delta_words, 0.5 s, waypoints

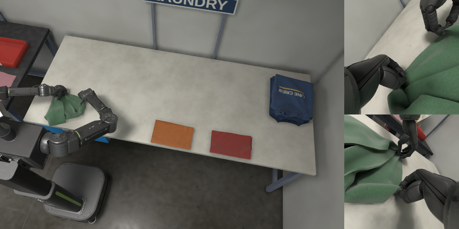R -588 1635 932, 0 100 0, -73 0 68, 0, tips 13 39 101, 17 52 106, 3 45 103, -11 45 103, -23 47 92. L -740 1639 981, 0 100 0, -48 0 -88, 0, tips 14 -37 101, 16 -51 105, 3 -49 104, -10 -45 103, -23 -46 92. Base. Camera 2467, 2 89 45, 100 -2 0

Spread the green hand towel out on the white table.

R up 24 away 1 cw 6t503520489i499482493m500497499r500499500l500499500 L right 1 up 23 near 3 tipaway 0 close 1t502481490i501517494m500506497r500499500 B500500500
